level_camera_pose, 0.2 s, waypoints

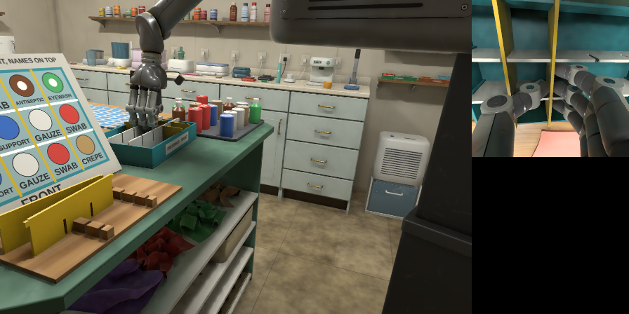R -252 244 981, -5 99 -13, -25 -13 -96, 4, tips 0 -14 175, 30 13 178, 0 13 178, -30 14 178. Base. Camera 1109, 2 33 95, 100 -5 0
R437561495495599487475487404004t500500500i500500500m500500500r500500500 B500500500

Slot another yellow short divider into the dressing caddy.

R437561495495599487475487404007t500498500i500501500m500502500r500502500
